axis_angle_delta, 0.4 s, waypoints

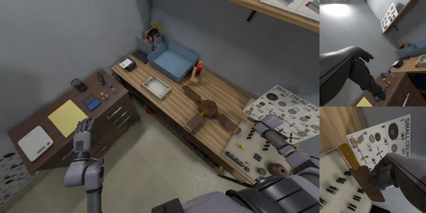R 152 -830 138, -50 -29 -82, 58 -82 -6, 0, tips 15 41 123, 21 52 126, 5 52 125, -12 41 58, -27 39 53. L 448 280 328, 70 -12 -71, -70 12 -71, 96, tips 15 12 123, 26 -105 124, 5 -106 125, -16 -106 122, -40 -102 103. Base. Head -18 66. Camera 216 -18 915, 39 -13 -91, -31 -95 0

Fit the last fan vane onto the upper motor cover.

right position: 2.7 2.9 2.4; rotation: 0.15 0.83 0.54 17.1; thumb: 0.6 3.5 -2.0; index: -0.2 -2.4 -1.2; middle: 0.0 -1.8 -1.2; ring: 0.0 0.1 -0.2; little: 0.0 0.1 -0.2
left position: 0.0 0.0 0.0; rotation: 0.67 -0.26 0.70 0.1; thumb: 0.0 0.0 0.0; index: 0.0 0.0 0.0; middle: 0.0 0.0 0.0
base: 0.0 0.0 0.0
head: 0.1 0.0
